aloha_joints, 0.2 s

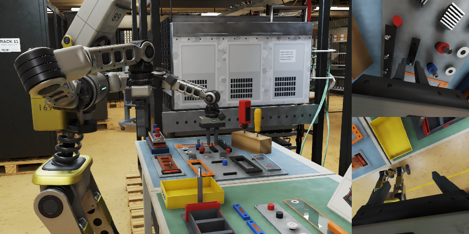R joints -8 105 33 134 -63 96 -129, 273 -298 231, 0 0 -100, 0 -100 0, 110. L joints 94 40 -113 71 -80 72 -52, 541 290 32, 0 0 -100, -99 -17 0, 22. Torso joints 430. Base. Camera 347 -1241 424, 2 98 -17, 100 -2 -2
[1.639, 0.704, -1.965, 1.232, -1.403, 1.261, -0.909, 0.20, -0.147, 1.826, 0.568, 2.341, -1.100, 1.678, -2.253, 1.00, 0.430, 0.000, 0.000, 0.000]

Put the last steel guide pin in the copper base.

[1.630, 0.708, -1.966, 1.238, -1.410, 1.246, -0.905, 0.20, -0.147, 1.825, 0.568, 2.341, -1.100, 1.678, -2.253, 1.00, 0.430, 0.000, 0.000, 0.000]
